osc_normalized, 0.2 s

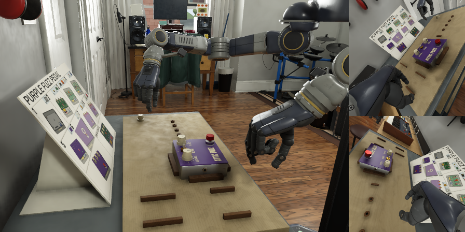R 588 -205 120, -5 -4 -100, 44 89 -6, 19, tips 15 23 125, 15 71 125, 6 43 74, -10 40 66, -21 39 59. L 397 225 131, 3 -1 -100, -91 42 -3, 16, tips 15 -25 124, 15 -69 126, 6 -43 74, -10 -40 66, -21 -39 59. Base. Camera 669 680 405, -17 -93 -34, -99 17 1

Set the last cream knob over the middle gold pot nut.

[0.074, -0.313, -0.010, 0.039, -0.037, -0.181, 0.61, 0.000, 0.000, 0.000, 0.000, 0.000, 0.000, 0.000, 0.000, 0.000, 0.000, 0.000, 0.000, 0.000, 0.000, 0.000, 0.000, 0.000, 0.000, 0.000, 0.000, 0.000, 0.66, 0.000, 0.000, 0.000, 0.000, 0.000, 0.000, 0.000, 0.000, 0.000, 0.000, 0.000, 0.000, 0.000, 0.000, 0.000, 0.000, 0.000, 0.000]
